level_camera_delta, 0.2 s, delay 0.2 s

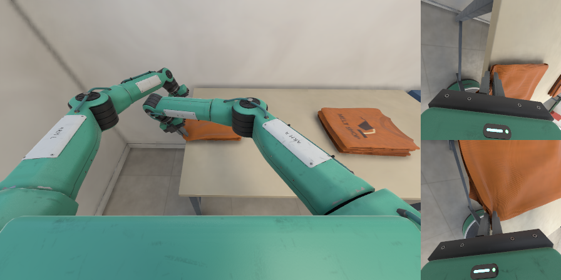R -127 550 449, 45 89 0, 89 -45 2, 6. L -126 548 672, 51 86 1, 86 -51 0, 7. Base. Head 0 53. Camera 575, 0 80 60, 100 0 0

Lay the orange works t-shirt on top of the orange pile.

R511472500500500513500 L510472500500500514499 B500500500 E500500
